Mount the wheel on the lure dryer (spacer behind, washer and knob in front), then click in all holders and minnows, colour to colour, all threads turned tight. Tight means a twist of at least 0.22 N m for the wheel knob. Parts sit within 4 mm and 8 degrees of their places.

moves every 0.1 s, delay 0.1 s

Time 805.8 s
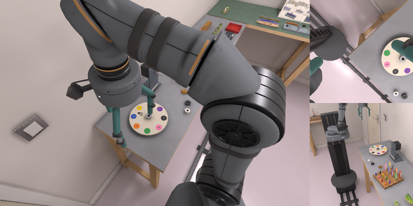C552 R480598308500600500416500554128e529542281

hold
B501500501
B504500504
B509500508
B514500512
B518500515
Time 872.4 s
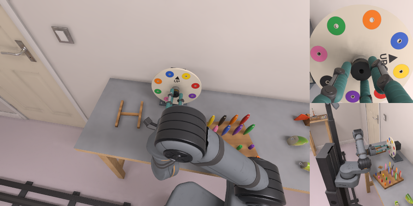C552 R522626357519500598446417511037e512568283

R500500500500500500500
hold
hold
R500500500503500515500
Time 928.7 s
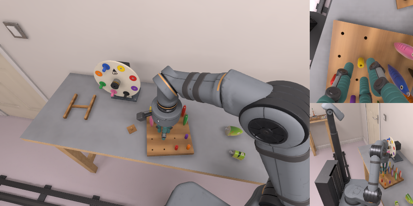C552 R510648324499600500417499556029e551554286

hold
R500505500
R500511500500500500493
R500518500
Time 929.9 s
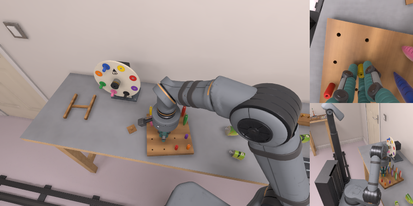C552 R510657324500600500417500556013e549558288

R500495500
R499488500
R495482501501500500500
R491479503504500499500
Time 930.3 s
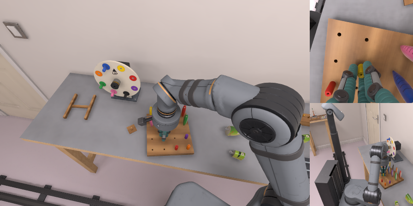C552 R510655324500600500417500556012e549557288

R482476505512499497500
R474474507519499496500
R468472508524498495500
R467471510526498495500e478503480
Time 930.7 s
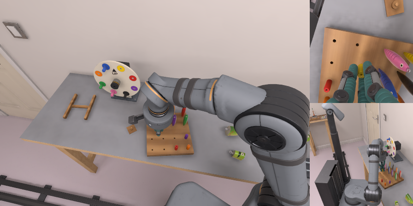C552 R502645326503599516416494554012e546554283

R467472512527499495500
R467472515527499495500
R467473519528498494500
R469475524528499494500
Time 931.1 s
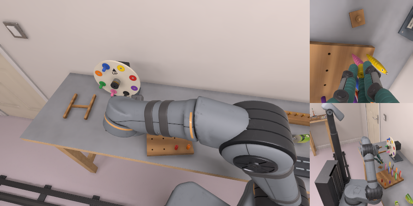C552 R488632331509585552414480548012e536556276

R472476529528499494500
R474477532527499494500
R476478534527499494500
R478479535527499493500
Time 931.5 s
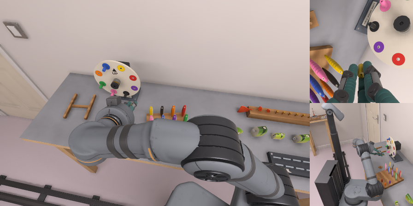C552 R476621343515556581412471536012e521563274

R479479536528499493500
R480480535527499493500
R483483532523499494500
R487486528518500495500
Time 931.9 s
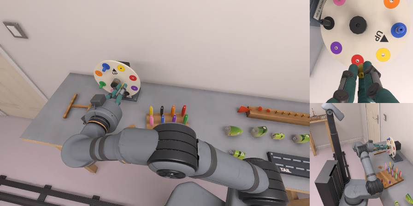C552 R466611358518519597408468523012e507575278

R492490521511500497500
R495495515505500498500
R498497508502499499500
hold
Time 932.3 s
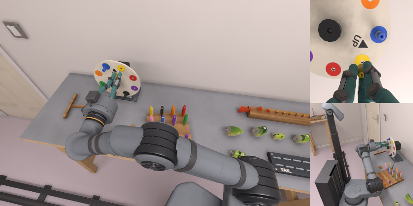C552 R462607367518501598407468518012e501582283

hold
hold
hold
hold
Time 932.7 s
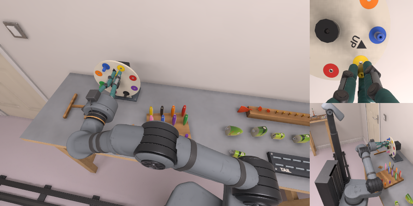C552 R461606368517500598407468517012e501582284

R501501502500501500500
R502501504
R502501505
R502500506
R502500506
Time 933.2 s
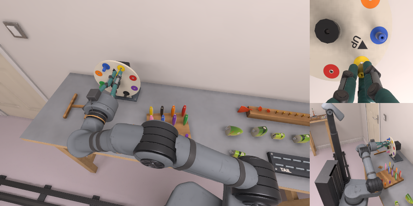C552 R462607369518500598407469517012e501583284

R501500507
R501500508
R502500511
hold
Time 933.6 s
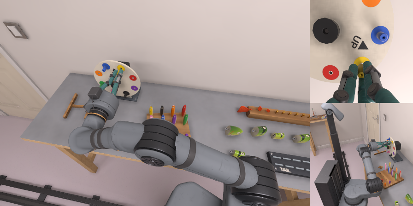C552 R462607371519500598407468518012e501583286

R502500511
hold
hold
R501500506
R500500500
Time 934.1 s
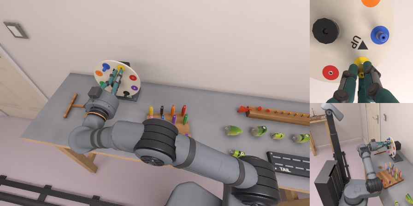C552 R462607372519500598407468518012e501583287

R499500495500500500500
R499500490
R498500491
hold
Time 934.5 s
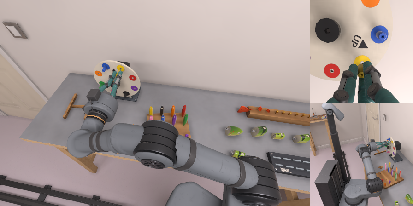C552 R462607368518500598407468517012e501583284

hold
hold
R500499501
R500499504501499500500
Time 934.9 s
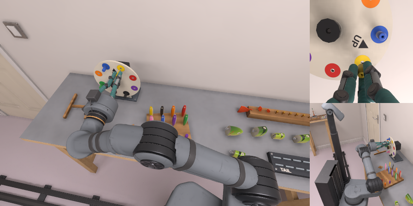C552 R462607368519500598407468518012e501583284

R501499506
R501500506
R501500506
R501500506
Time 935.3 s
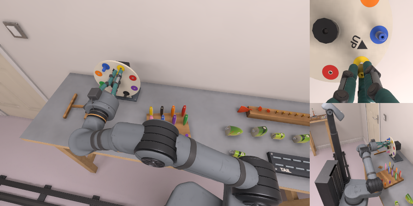C552 R462606370518499598407468517012e501583285

R501500508
R502500509
R501500508
hold
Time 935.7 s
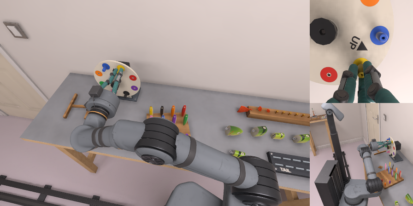C552 R462606373518499598407468517012e501583287

hold
R502501510
R504501514
R505501516
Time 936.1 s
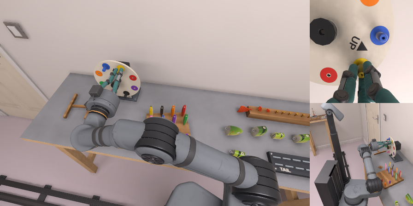C552 R463606374518499598407468517012e501583287

R505501515
R505501516
hold
R503501511
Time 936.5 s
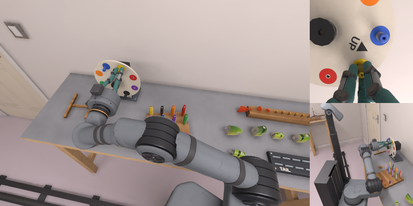C552 R463606375518499598407468516012e502584289

R502501506
R501501502
R500501498
hold
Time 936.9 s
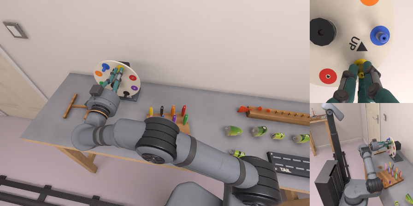C552 R463606374518499598407468516012e502583287

hold
R500500498500500500516
hold
R500500498
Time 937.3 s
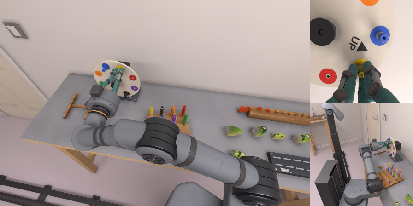C552 R463606373518499598407468516016e502583287

hold
hold
hold
R500500499
R498500493
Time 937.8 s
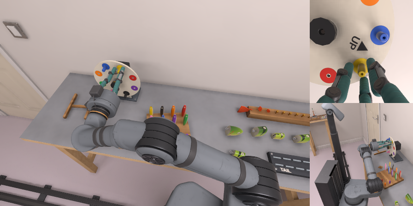C552 R463606373518499598407468516029e502583286

R499501485499500500500
R505504476496500500500
R514508470492500501500
R525511467485500503500
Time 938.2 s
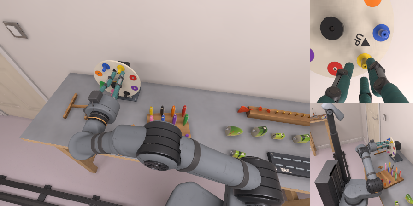C552 R464608365517503598407469517029e503581283

R533515465478501504500
R540517466474501505500
R542519469473501505500
R545519472473501504500
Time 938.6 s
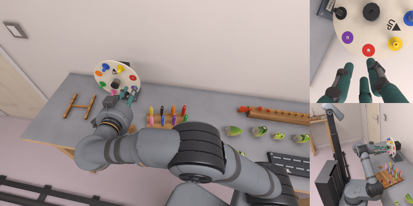C552 R479614350516535593408470527029e518567275

R545520474472501504500
R546521475472501504500
R546522475472501505500
R545523475472501505500
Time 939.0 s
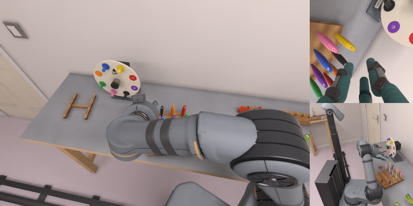C552 R498623339513568572410477538029e539553271

R544523475473501505500
R543524474473500504500
R542525473472500504500
R541526473473501505500
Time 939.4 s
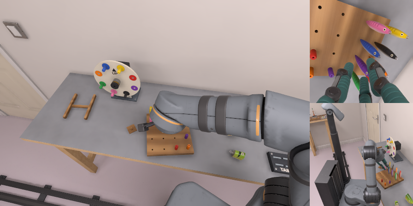C552 R517633327507592540411488545029e558546270

R538525473474501505500
R532522475478500504500
R526520479483500503500
R518516485490500501500
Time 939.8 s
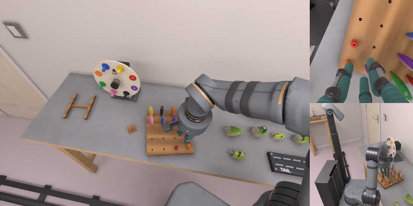C552 R532644316501600506412498547029e567545272

R510510491
R505505496
hold
hold
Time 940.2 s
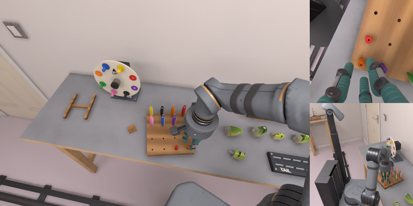C552 R536648313500600500412500548029e569546273

hold
R500505500
R500511499499500500493
R500517499
R499520500
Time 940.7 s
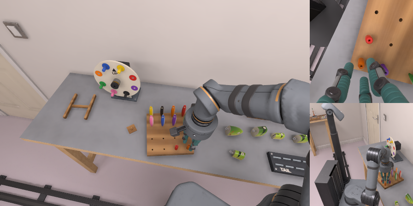C552 R536650313500600500412500547028e568546274

R500516500
R500509500501500500478
R500504500
R500502500500500501500
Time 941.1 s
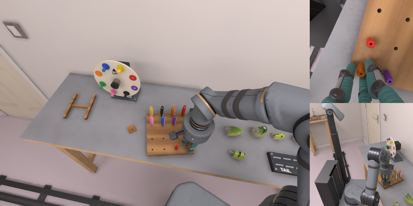C552 R536657313500600500412501548018e566548276

hold
hold
R500496500
R499490500
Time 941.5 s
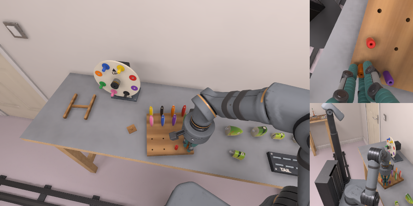C552 R536657313500600500412500548013e566548276

R497484502
R492481504
R481477510502500499500
R469474515505500498500
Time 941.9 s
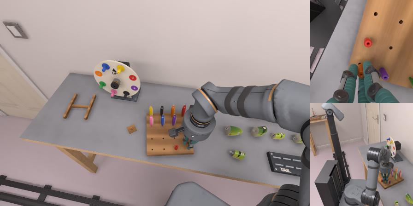C552 R534651313499600500412499548012e567547275

R458473518512501497500
R451473520519500496500
R447475519523500496500
R445479518525500496500
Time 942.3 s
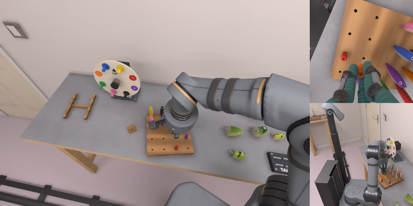C552 R518639321504599516412496547012e559546275

R443484517525500496500
R441488516525499496500
R441492517525499496500
R442494519525499496500
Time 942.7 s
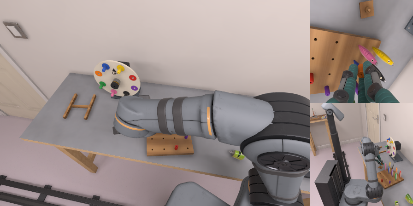C552 R493631328510586550412485544012e540550275

R443494523525499496500
R444494526525499496500
R446493529525499496500
R448492532525499496500
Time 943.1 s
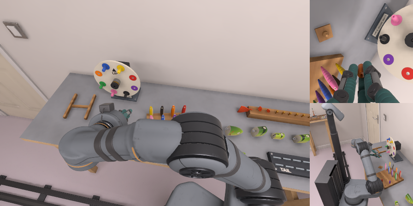C552 R469628338515562577410476537012e513563275

R451490536525499495500
R453488539525499495500
R457487541525499495500
R463487542523499496500
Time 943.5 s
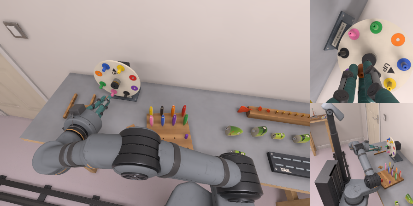C552 R447624352518530594408470527012e488580278

R473490540518499496500
R483493536513499497500
R492496527507499498500
R499498517
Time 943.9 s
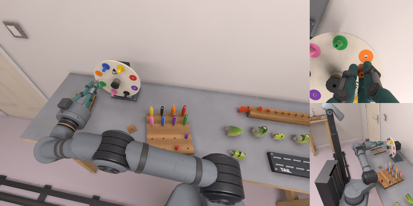C552 R434619368519503598407468519012e474596285

R502500509
hold
hold
hold
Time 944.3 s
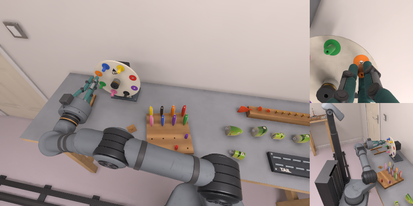C552 R433618373518501598407468517012e474597287

R500500502501500500500
R500501504
R501501505
R501500504500499499500
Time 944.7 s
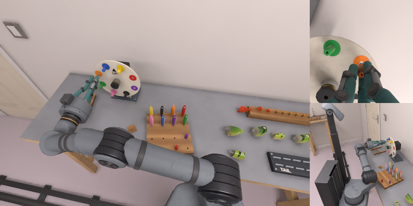C552 R433618374518500598407468517012e473598288

R501499505
R501500506500500500500
R502501509
R501501509
